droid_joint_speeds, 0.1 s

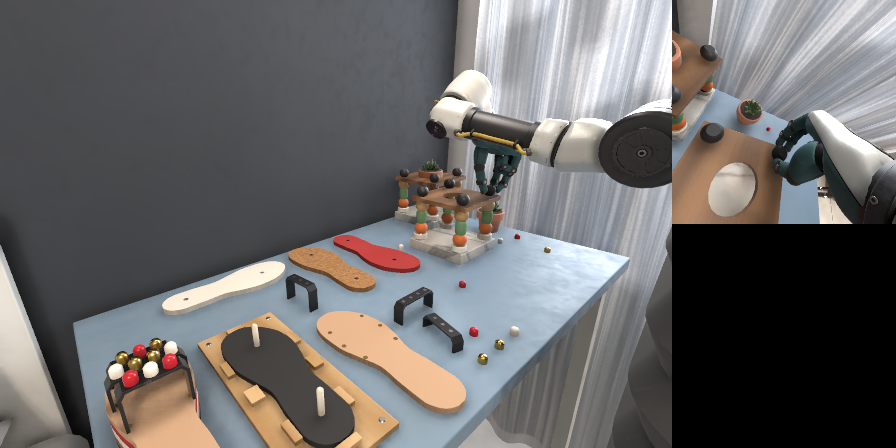R joints 29 9 72 -29 -109 96, 468 -407 148, 0 0 -100, -32 -95 0, 17, tips 15 31 124, 24 63 125, 6 63 124, -10 43 56, -22 42 51. Torso joints 439. Base. Camera 141 373 346, 69 -64 -33, -69 -72 -4

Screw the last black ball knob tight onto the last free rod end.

[-0.01, 0.00, 0.03, -0.01, 0.01, -0.05, 0.98, -0.007, -0.035, 0.015, -0.002, 0.015, 0.008, 0.000, 0.014, 0.006, 0.000, 0.000, 0.000, 0.000, 0.000, 0.000, 0.000, 0.000, 0.000, 0.00]
